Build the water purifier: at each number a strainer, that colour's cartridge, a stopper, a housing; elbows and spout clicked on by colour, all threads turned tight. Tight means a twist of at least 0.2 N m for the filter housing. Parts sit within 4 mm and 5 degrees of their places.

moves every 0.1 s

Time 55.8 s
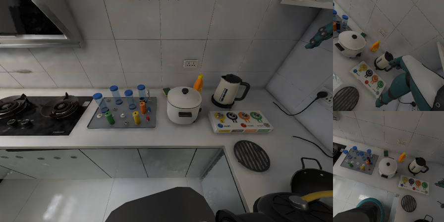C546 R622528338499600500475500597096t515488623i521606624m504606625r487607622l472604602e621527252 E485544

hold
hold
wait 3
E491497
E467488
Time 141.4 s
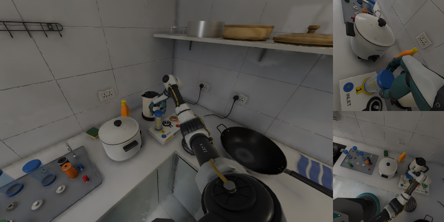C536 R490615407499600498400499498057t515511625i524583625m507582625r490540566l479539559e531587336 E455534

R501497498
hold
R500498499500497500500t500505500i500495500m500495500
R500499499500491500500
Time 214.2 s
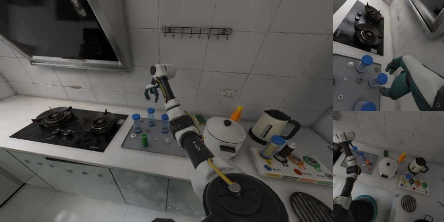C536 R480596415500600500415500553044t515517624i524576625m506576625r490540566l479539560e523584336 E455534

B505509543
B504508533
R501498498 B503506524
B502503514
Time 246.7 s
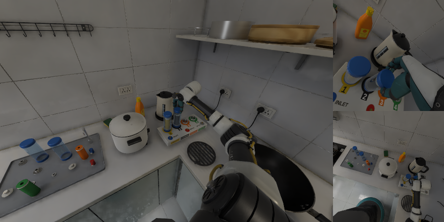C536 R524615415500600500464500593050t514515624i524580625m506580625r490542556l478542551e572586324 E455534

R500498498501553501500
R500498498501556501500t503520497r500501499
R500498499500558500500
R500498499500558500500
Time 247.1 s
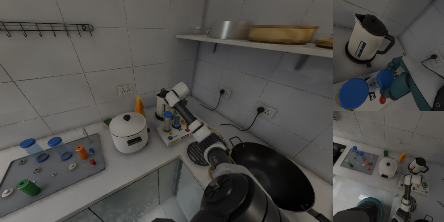C536 R525615416499600500527500596050t515515624i524579625m506579625r490543556l478542551e552601326 E455534

R500498498500557499500
R500498498500556499500
R500498498500553499500
R500498498500549499500
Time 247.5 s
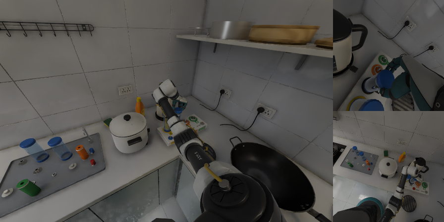C536 R525615415500600500588500547050t515514625i524579625m506579625r490543556l478542551e526599330 E455534

R501498498500540499500
R501498498500530500500
R501498498501517500500t503522496
hold
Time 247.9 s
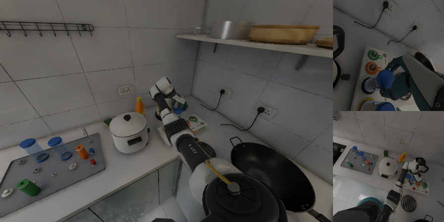C536 R525615415500600500599500514050t515514625i524579625m506579625r490543556l478542551e515587334 E455534

hold
Rt503521497i499490499m500491498
Rt501510499i499495500m500496499
Rt499500500i500501500m500501500
R501498499500498500500t500498500i500502500m500502500
R501498498500495500500t500497500i500504500m500504500
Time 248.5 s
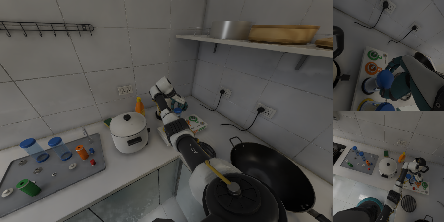C536 R525615416500600500599500515054t515511625i524581625m506580625r490543556l478542551e514587334 E455534

R500498498500486500500
R500498498500475499500i500502500m500502500
R500498498500461500500
R501498498500452500500r500500501l500500501
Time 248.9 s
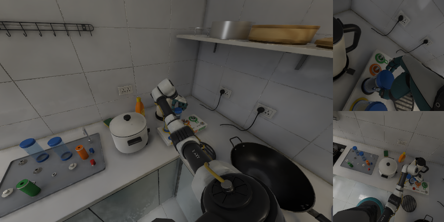C536 R525615415500600500587500550058t515510625i524583626m506583625r490543556l478542551e522596331 E455534

R500498498500446500500r500499504l501498502
R499497498500446500500r500499503l501497503
R499497498500445500500l500499502
R499498498500445500500t500501500r500497504l500499502
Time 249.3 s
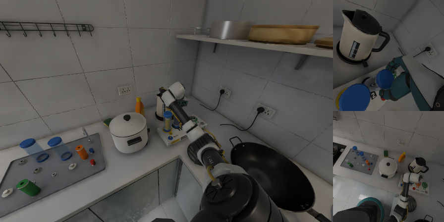C536 R525615416501600500532500595058t515510625i524583625m506583625r490542559l478540554e545602327 E455534

R499498498500444500500l500500505
R499498498500446501500r500498504
R499497499500449501500
R499497499499452501500i499499500r500500502
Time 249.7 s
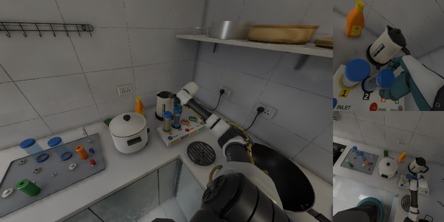C536 R524616415502600500464500593058t515511625i524584625m506583625r490539563l478539558e570589324 E455534

R499497500499454501500m500499500l501500501
R500497500500456501500r500501501
R501497500500457501500r500501501
R502498500500458501500r500501501
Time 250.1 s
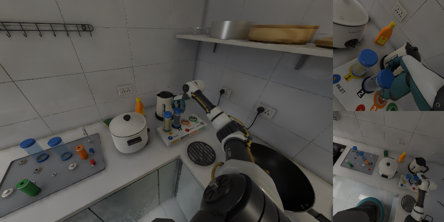C536 R525615416501600500419501558057t515511625i523583625m506583625r490540565l479539559e568584327 E455534

R500498499500460501500
R498498497501473500500
Ri501499500
hold
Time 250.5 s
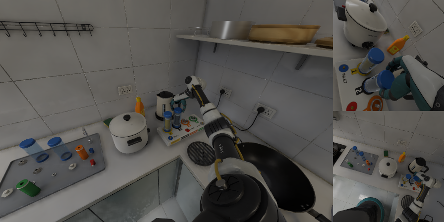C536 R524615415500600501405500531057t515511625i524582625m506583625r490540565l479539559e557584333 E455534

R502497498500500500500r500500501
hold
hold
Ri499500500
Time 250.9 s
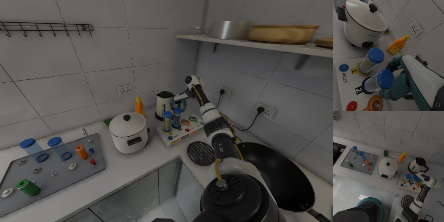C536 R524615416500600500405500531057t515511625i524582625m506583625r490540566l479539559e556583333 E455534

R500498498500496500500t500504500i499495500m500495500
R500498498500490500500
R500498498500484499500t500504500i500499500m500498500
R501498498500481499500t500501500
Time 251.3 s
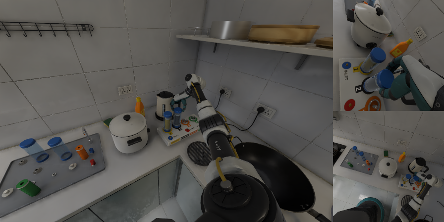C536 R524615416500600500401500517053t516513625i524581626m506581626r490540566l479539559e551581336 E455534

R501498497500481500500t500508499i500496500m500496499r500501499l500500499
R500498496500486500500t500516498i499490499m500491498r500500497l500500497
R499498495500492500500t500520496i499488498m500489497
Rt500519497r500500497
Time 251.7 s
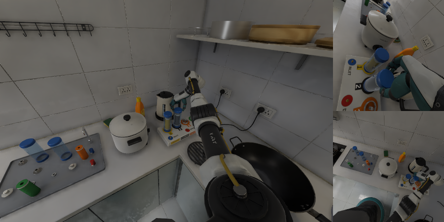C536 R524615416500600500400500501050t515515624i524580625m506579625r490540563l479539557e540571340 E455534

R500498496501500500500t501520497i499488499m500489498r500500497l501501498
R501498497501507499500r500500497l501501498
R501498496501513499500r500500497l501501498
R500498496500517500500m500490498r500500497l500500498
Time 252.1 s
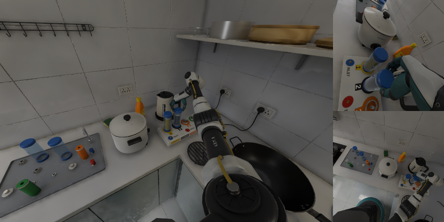C536 R525615416501600501401501511050t514515624i524580626m506579625r491540560l479540554e544577338 E455534

R500498496500520501500
R500498497500527500500r500501497l500500498
R500498496500533500500
R500498496500537500500
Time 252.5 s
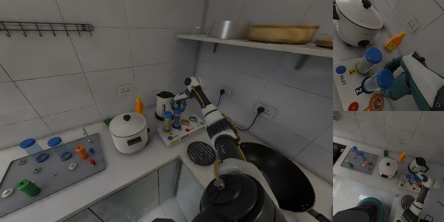C536 R524615416501600500411501545050t514515624i524580626m506579625r491541557l479540552e559584331 E455534

R499499497500540501500t503521496r499501499l500501499
R499499497500542501500
R499499497501545501500
R499499497501546500500t505520496r500502499l500501499
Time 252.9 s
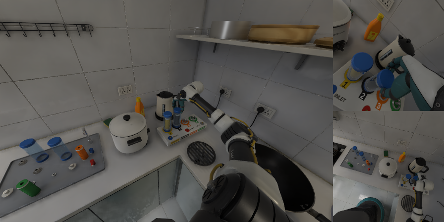C536 R524615416500600501448500585050t513515624i524580626m506580625r490542557l479541551e572584325 E455534

R499498497500548500500
R499498498500552501500
R499498498500555501500
R499498498500558500500
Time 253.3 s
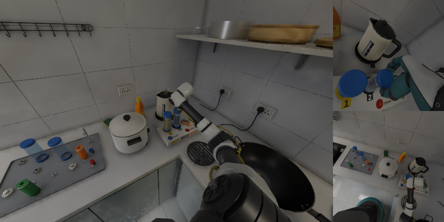C536 R524615416499600500513500599050t516515624i524580626m506579625r490543556l478542551e561596325 E455534

R499498499500558500500
R498498499500558499500
R499498499500557499500
R499498498500554499500
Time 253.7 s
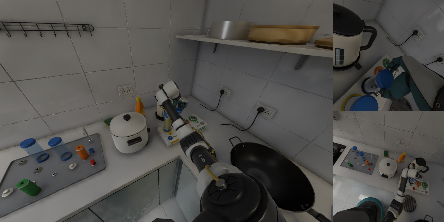C536 R525616416500600500577500564050t515513624i524579626m506578625r490543556l478542551e532602329 E455534

R499498499500551500500
R499498499500543500500
R499497499500534500500
R500497498500520499500
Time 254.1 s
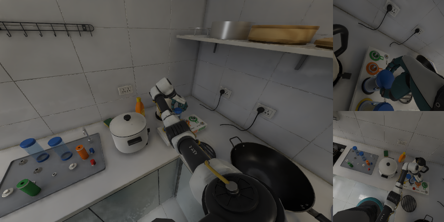C536 R525616416500600500599500517050t514514624i524579626m506578625r490543556l478542551e516590334 E455534

hold
R500498498500502500500
hold
R500497499
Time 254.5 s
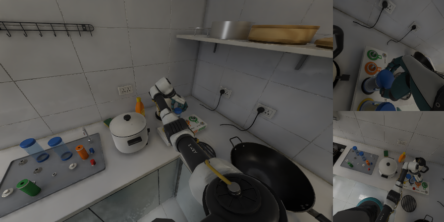C536 R525616415500600500599500513050t515514624i524579626m506578625r490543556l478542551e514587334 E455534

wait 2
Rt502512499i499494499m500495499
R500498499500499500500t500501500i500499500m500499500
R500498499500498500500t500498500i500502500m500502500
R500498499500495500500t500496500i500504500m500504500
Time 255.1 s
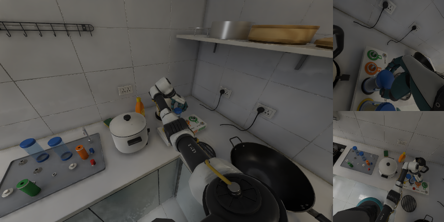C536 R525616416500600500599500514053t515512624i524580626m505579625r490543556l478542551e514587334 E455534

R500498499501486500500
R500498498500475500500
R501498497500462500500t501500500r500498504l500498503
R501497497500452500500t500501500r500499503
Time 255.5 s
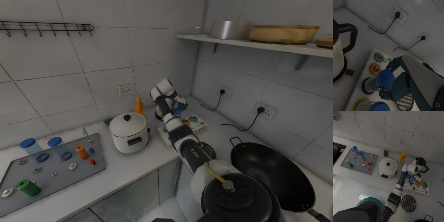C536 R525616416500600500591500542058t515509624i524583626m505582625r490543556l478542551e522596331 E455534

R500497498500446500500m501500500r500498507l501498506
R499497498500445500500t500501500l500500504
R499498498500445500500r500500504l500500503
R499498498500445500500r500500502l500500502
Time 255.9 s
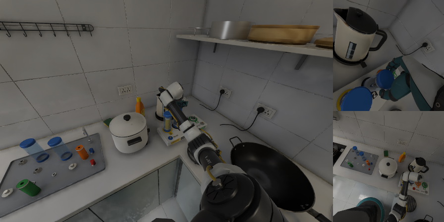C536 R525616416501600500541500591058t515510624i524583626m506582625r490541563l478540557e545603326 E455534

R499498499500445500500r500500502
R499497499500445501500l500500502
R499497498500448501500r500500502
R499496498500452501500r500499501
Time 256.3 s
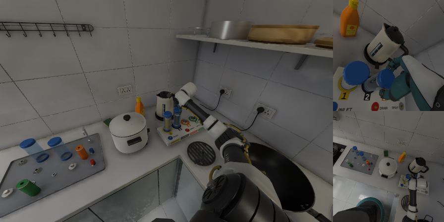C536 R524616415501600500471500596058t515510624i524583626m506583625r490541565l478540559e570589324 E455534

R500497499499455501500i500499500l501499501
R501497501499456501500
R501497501500457501500
R500498500500458501500
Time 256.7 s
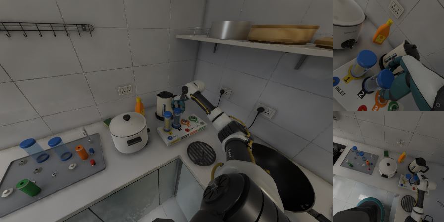C536 R524615416501600500423501564058t515510624i524583626m506583625r490540566l479539560e568584327 E455534

R500498498500461500500
R499498497500473500500
R499498497
hold
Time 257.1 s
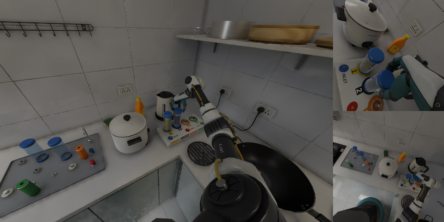C536 R524616415500600500405500531057t515510624i524582626m506583625r490540566l479539560e556584333 E455534

hold
hold
hold
R500498499501493500500t500505500i500495500m500495500
